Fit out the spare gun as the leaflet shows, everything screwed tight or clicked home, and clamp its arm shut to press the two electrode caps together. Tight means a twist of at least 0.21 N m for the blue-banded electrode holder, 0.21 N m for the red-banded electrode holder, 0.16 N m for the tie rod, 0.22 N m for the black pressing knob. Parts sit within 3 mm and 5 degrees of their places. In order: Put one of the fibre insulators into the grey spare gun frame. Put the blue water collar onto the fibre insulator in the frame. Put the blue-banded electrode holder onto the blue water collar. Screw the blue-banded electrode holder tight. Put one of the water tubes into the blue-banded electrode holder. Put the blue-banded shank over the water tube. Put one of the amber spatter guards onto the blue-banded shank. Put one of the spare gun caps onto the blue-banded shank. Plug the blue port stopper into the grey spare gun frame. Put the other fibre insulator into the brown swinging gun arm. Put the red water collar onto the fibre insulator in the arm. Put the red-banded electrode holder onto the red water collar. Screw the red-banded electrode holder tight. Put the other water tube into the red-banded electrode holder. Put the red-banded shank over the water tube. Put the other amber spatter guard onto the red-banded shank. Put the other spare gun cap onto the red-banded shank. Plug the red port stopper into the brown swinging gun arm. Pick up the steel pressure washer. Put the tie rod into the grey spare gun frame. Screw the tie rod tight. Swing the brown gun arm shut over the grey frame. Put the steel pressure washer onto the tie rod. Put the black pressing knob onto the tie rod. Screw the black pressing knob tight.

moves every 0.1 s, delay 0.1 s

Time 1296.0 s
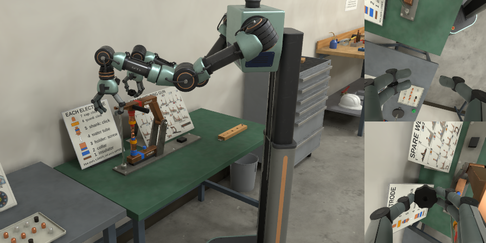C521 R432640735478593529588532465039t500472645i512528647m488528647e519615723 L427628617500600499590499456049t500533629i512468630m488468630e504590616

R486484451491486493500
R490484450490487492500
R494485449491488491500
R496484448491488491500
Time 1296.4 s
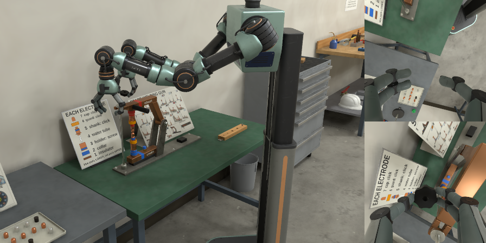C521 R427635714486598513596517479039t500472645i512528647m488528647e510606715 L427628617500600499590499456049t500533629i512468630m488468630e504590616

R497485448492488491500
R497486452493489491500
R498494462494492492500
R500503476496495495500
